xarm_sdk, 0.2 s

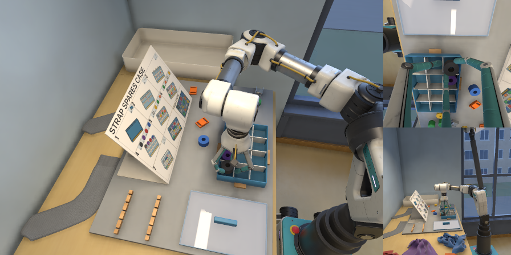R 433 -63 79, 0 0 -100, 87 -50 0, 38, tips 0 -21 198, 25 12 199, -24 10 199. Base. Camera 464 353 816, 14 -60 -79, -98 -18 -3
arm.set_servo_cartesian([432.6, -62.8, 79.0, -180.0, 0.1, 59.9])
arm.set_gripper_position(183)
arm.move_thumb(0.0, -21.4, 198.0)
arm.move_index(25.4, 11.8, 199.0)
arm.move_middle(-24.4, 10.1, 199.1)
base.move(0.0, 0.0, 0.0)

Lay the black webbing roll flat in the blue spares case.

arm.set_servo_cartesian([432.9, -62.6, 76.0, -180.0, 0.1, 59.9])
arm.set_gripper_position(110)
arm.move_thumb(0.0, -21.6, 198.0)
arm.move_index(16.9, 9.9, 197.4)
arm.move_middle(-16.1, 9.4, 197.6)
base.move(0.0, -0.1, 0.0)
